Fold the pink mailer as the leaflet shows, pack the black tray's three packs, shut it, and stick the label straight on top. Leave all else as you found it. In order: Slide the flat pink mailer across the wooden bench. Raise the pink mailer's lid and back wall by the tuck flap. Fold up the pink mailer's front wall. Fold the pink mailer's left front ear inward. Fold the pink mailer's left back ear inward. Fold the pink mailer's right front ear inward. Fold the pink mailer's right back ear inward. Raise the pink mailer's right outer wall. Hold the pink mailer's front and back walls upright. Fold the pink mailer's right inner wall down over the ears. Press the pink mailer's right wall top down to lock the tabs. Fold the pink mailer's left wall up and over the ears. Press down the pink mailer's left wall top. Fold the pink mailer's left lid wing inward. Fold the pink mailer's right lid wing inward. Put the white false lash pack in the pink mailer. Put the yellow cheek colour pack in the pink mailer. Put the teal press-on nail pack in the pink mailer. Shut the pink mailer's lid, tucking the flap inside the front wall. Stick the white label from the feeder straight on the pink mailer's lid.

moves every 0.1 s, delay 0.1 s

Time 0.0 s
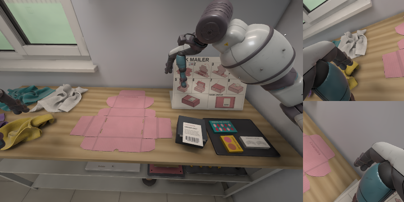C540 R527563370500600500462499592119t521486652i530630654m506630655e633565316 L388569302500600500539500408119t522514652i530370654m506370654e342567191 E478540

hold
B500501499
B499504497
B498509493
B497513489
B496517486
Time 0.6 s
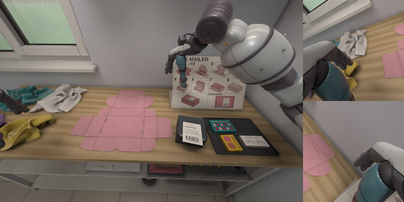C540 R526563370500600500462500592119t521486652i530630654m506630655e632565316 L388569302500600500539500408119t522514652i530370654m506370654e342567191 E478540

B495521483
B495525480
B494529476
B494532474
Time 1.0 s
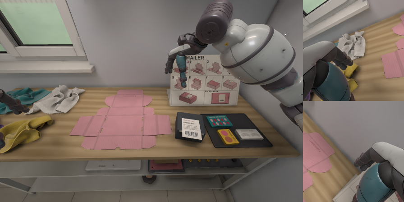C540 R526563370500600500462499592119t521486652i530630654m506630655e632565316 L388569302500600500539500408119t522514652i530370654m506370654e342567191 E478540

B493534472
B493536471
B492537469
B492539468
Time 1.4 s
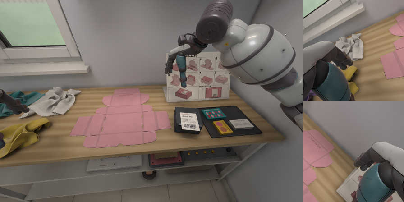C540 R527563370500600500462499592119t521486652i530630654m506630655e633565316 L388569302500600500539500408119t522514652i530370654m506370654e342567191 E478540

B492540468
B492540468
B492539468
B493538469
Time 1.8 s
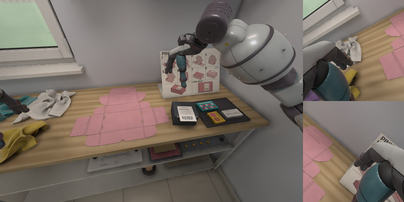C540 R527563370500600500462499592119t521486652i530630654m506630655e633566316 L388569302500600500539500408119t522514652i530370654m506370654e342567191 E478540

B493537470
B493535471
B493533473
B494530475
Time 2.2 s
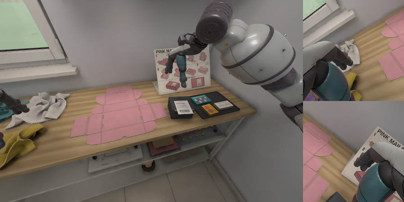C540 R527563370500600500462499592119t521486652i530630654m506630655e633565316 L388569302500600500539500408119t522514652i530370654m506370654e342567191 E478540

B494527478
B495524480
B496520484
B497516487
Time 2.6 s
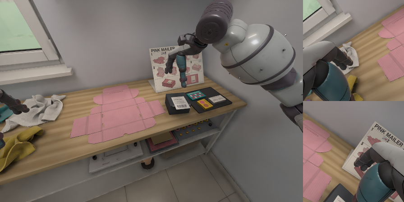C540 R527563370500600501462499592119t521486652i530630654m506630655e633566316 L388569302500600500539500408119t522514652i530370654m506370654e342567191 E478540

B497512491
B498507494
hold
hold
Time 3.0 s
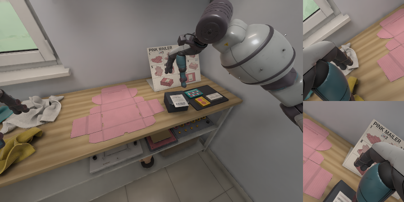C540 R527563370500600501462499592119t521486652i530630654m506630655e633566316 L388570302500600500539500408119t522514652i530370654m506370654e342567191 E478540

hold
hold
hold
hold
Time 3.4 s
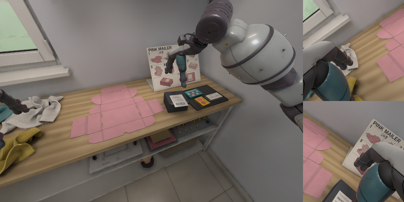C540 R527563370500600500462500592119t521486652i530630654m506630655e633565316 L388569302500600500539500408119t522514652i530370654m506370654e342567191 E478540

R500501500
L500501500
Re502497498 L500501500e501497497
Re502494496 Le501494496
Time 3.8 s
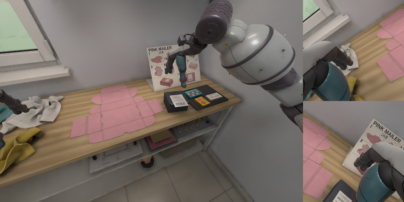C540 R526563370500600500462500592119t521486652i530630654m506630655e633566316 L388570302500600500539500408119t522514652i530370654m506370654e342567191 E478540

Re503493495 Le501493495
Re503493495 Le501493494
Re504492495 Le501492494
R500501500e504491494 L500501500e501490493
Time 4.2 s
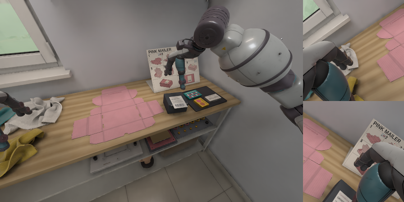C540 R526566371500600500462499592119t521486652i530630654m506630655e633567315 L388573303500600500539500408119t522514652i530370654m506370654e342568190 E478540

Re504490493 Le502489492
Re505488492 Le502488492
Re505487492 Le502487492
Re505487492 Le502486491
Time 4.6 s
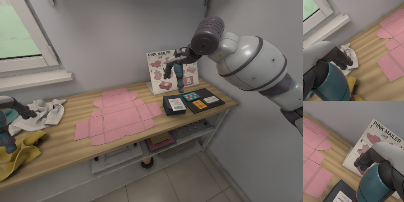C540 R525573372500600500462500592119t521486652i530630654m506630655e634568314 L387580304500600500539500408119t522514652i530370654m506370654e342570188 E478540

R500501500e505486492 Le502485491
Re505485492 Le502485491
Re505485492 Le502485492
Re504485492 Le502485492
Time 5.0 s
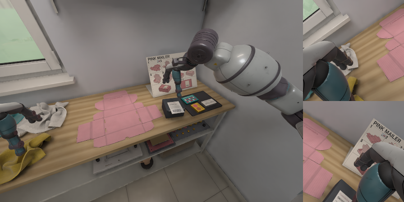C540 R525581374500600500462500592119t521486652i530630654m506630655e636571313 L386588306500600500539500408119t522514652i530370654m506370654e342572187 E478540

Re504485492 L500501500e503485492
Re504484492 Le503484492
R500501499e504483492 Le503483492
Re504483492 Le503483492
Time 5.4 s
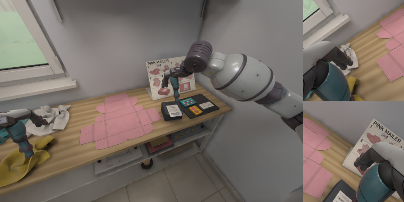C540 R524590376500600500462500592119t521486652i530630654m506630655e636573312 L385597308500600500539500408119t522514652i530370654m506370654e343574186 E478540

R501501500e504483492 Le503483493
Re503483493 Le503483493
Re502483493 Le503484494
Re502483493 Le504484494
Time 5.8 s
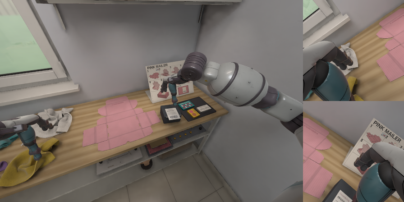C540 R523600378500600500462500592119t521486652i530630654m506630655e637576311 L384607311500600500539500408119t522514652i530370654m506370654e343577185 E478540

R500500499e502483493 L501501499e504483494
Re501483493 Le504483494
Re501483493 Le504483494
Re500483493 Le505483495
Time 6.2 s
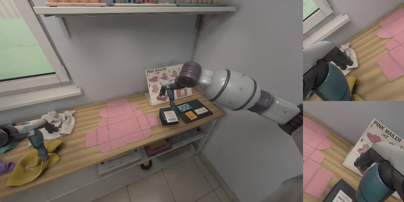C540 R522610381500600500462500592119t521486652i530630654m506630655e636579311 L383617314500600500539500408119t522514652i530370654m506370654e343580186 E478540

Re500483493 Le505483495
Re500483493 L500500500e505483495
R500500499e499483492 Le506484495
Re499482492 L500499500e507483495
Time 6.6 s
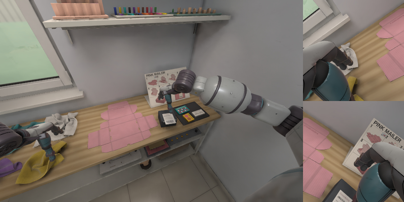C540 R520621386500600500462500592119t521486652i530630654m506630655e634582313 L381627318500600500539500408119t522514652i530370654m506370654e343584188 E478540

Re499484493 Le506485496
Re499489494 Le505488497
R500501500e499492495 L500500500e504491498
Re499492496 Le503492498
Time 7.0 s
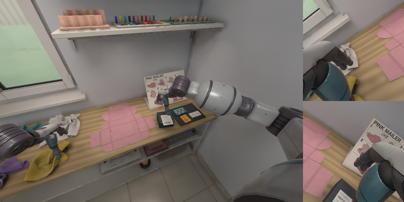C540 R518631392500600500462500592119t521486652i530630654m506630655e631586316 L379637324500600500539500408119t522514652i530370654m506370654e343588193 E478540

R500497500
Re499495498 L501498500e502496499
R500498500 Le502496499
L499495501
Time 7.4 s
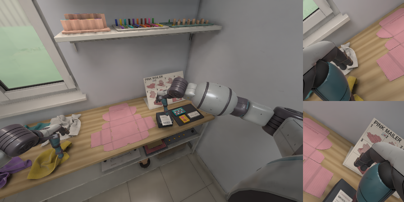C540 R516635394500600500462500592119t521486652i530630654m506630655e630587318 L378641327500600500539500408119t522514652i530370654m506370654e344589195 E478540

hold
R500500500 L500500500
hold
hold
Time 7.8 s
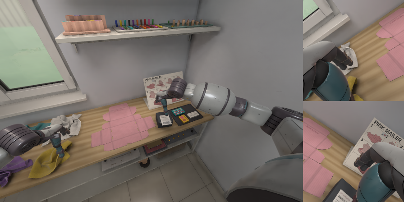C540 R516635395500600500462500592119t521486652i530630654m506630655e629587318 L377642328500600500539500408119t522514652i530370654m506370654e343589196 E478540

hold
E507503
E529512
E558525
E580535
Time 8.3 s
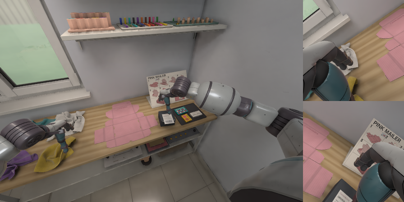C541 R525634395500600500467500594119t521486652i530630654m506630655e634587311 L383641335500600500533500406119t522514652i530370654m506370654e342589205 E481541

E582536
E562527
hold
hold
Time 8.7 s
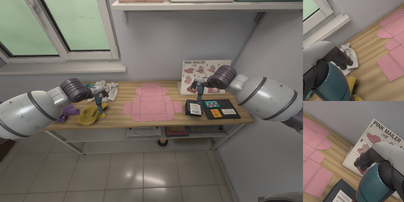C549 R575631380500600500498500600119t521486652i530630654m506630655e654584268 L422638367500600500503500400119t522514652i530370654m506370654e343586256 E499549

hold
hold
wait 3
R499500500
R497501499500500502500
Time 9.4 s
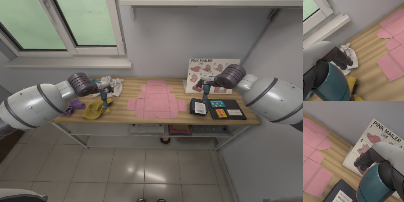C550 R580631378500600500501500600119t521486652i530630654m506630655e655583263 L426638369500600500500500400119t522514652i530370654m506370654e344585261 E501550

R492504497499500504500
R488506495498500506500
R483509493498501508500
R478511491497501510500
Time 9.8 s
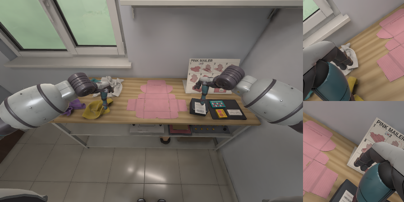C550 R576633377494600499501501600119t521486652i530630654m506630655e655584263 L426638369500600500500500400119t522514652i530370654m506370654e344585261 E501550

R473512488496501513500
R469512486495502515500
R466513483494503517500
R463513481493503520500
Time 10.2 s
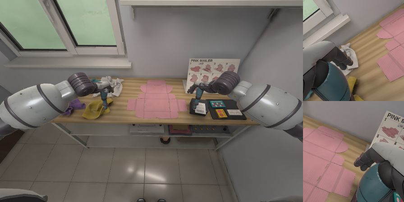C550 R563638371475596493502508600119t521486652i530630654m506630655e653588261 L426638369500600500500500400119t522514652i530370654m506370654e344585261 E501550

R460512479492504522500e497512492
R457510477491506524500e496513491
R455507476489507525500e495516490
R455505475487508527500e494518488
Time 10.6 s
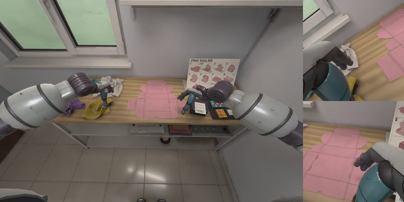C550 R545642361445582484504522598119t521486652i530630654m506630655e652594258 L426638370500600500500500400119t522514652i530370654m506370654e344585261 E501550

R456502474485509528500e494518486
R457498474484510530500e494519484
R459494475482512531500e493519482
R463493476479513532500e493520480
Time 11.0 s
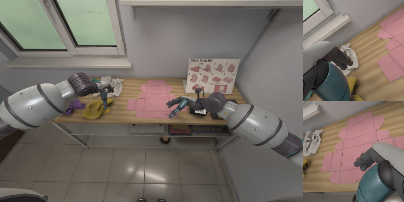C550 R525641350415549479503545589119t521486652i530630654m506630655e649602253 L426638370500600500500500400119t522514652i530370654m506370654e344585261 E501550

R468489479477515532500e492520479
R473490481475516533500e492521477
R479488485473517534500e492520475
R485490489472517534500e490520473
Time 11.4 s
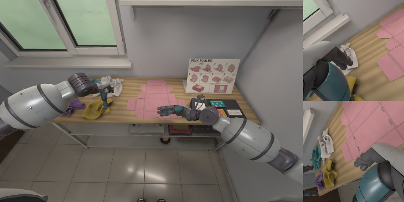C550 R512634342400499491493572569119t521486652i530630654m506630655e646610244 L426638369500600500500500400119t522514652i530370654m506370654e344585261 E501550

R492493492470518533500e489519471
R499494498467520535500e489519470
R509487512466524539500e488518474
R523473534470527541500e487517485
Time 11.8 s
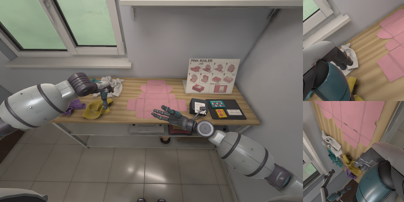C550 R510629342415455530467587536119t521486652i530630654m506630655e642618233 L426638370500600500500500400119t522514652i530370654m506370654e344585261 E501550

R536460551474528541500e487514497
R544463555476528541500e487513504
R549470550477527542500e486513506
R552480542477526543500
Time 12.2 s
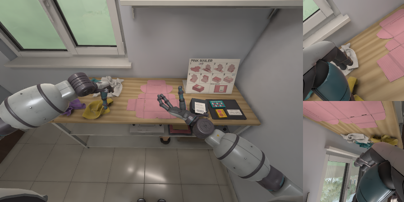C550 R528614364470441575430567525119t521486652i530630654m506630654e637624230 L426638370500600500500500400119t522514652i530370654m506370654e344585261 E501550

R552489534477525544500e486512506
R549499527478524543500e486511507
R545508520478523543500e486512507
R540515513479522542500e486512507
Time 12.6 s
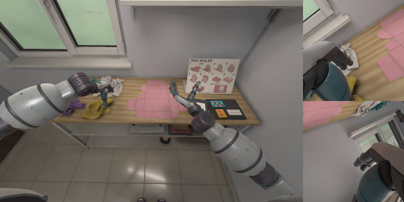C550 R552612379530471591411526537119t521486652i530630654m506630654e632629233 L426638370500600500500500400119t522514652i530370654m506370654e344585261 E501550

R534519507479521541500e486511507
R527522501480521539500e486510507
R520525494480521538500e486509507
R514526489481520535500e487509507
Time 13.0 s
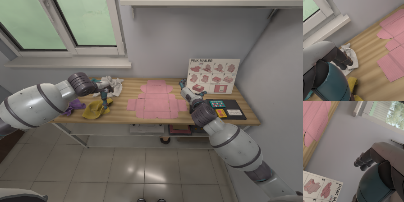C550 R567624380557525578421490561119t521486652i530630654m506630654e626633235 L426638370500600500500500400119t522514652i530370654m506370654e344585261 E501550

R507525486481519533500e487509507
R502525483481519531500e487508508
R497521480482518529500e488507508
R494518478483517526500e489507507
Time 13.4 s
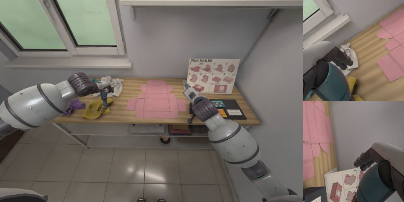C550 R569637372552570549449479584119t521486652i530630654m506630654e621636237 L426638370500600500500500400119t522514652i530370654m506370654e344585261 E501550

R492516477483516524500e489507506
R491512477483515521500e489506507
R489511476484513519500e490505506
R488508477485512516500e491505505
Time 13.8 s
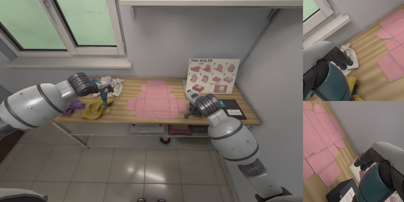C550 R565644361532593519475489596119t521486652i530630654m506630654e617639239 L426638370500600500500500400119t522514652i530370654m506370654e344585261 E501550

R489505478486511514500e492504506
R490502480487510512500e493503506
R490503481488509510500e493503505
R491500483490507509500e494503505
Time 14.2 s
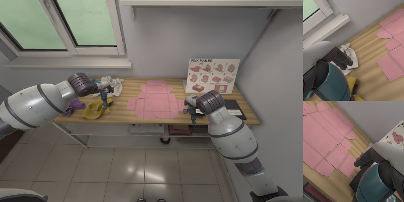C550 R559647350513599496491505599119t521486652i530630654m506630654e613641241 L426638370500600500500500400119t522514652i530370654m506370654e344585261 E501550

R493500485491506507500e495502504
R494500488492505506500e496502504
R495498491494504504500e496500504
R497500492495503503500e497501502
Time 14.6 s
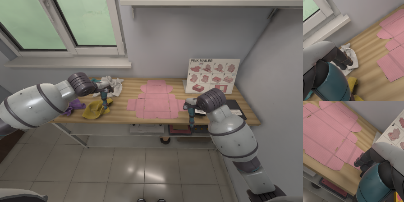C550 R556647344503599484499516599119t521486652i530630654m506630654e611641242 L426637370500600500500500400119t522514652i530370654m506370654e344585261 E501550

R498500495497502502500
R499500498498501501500
hold
hold
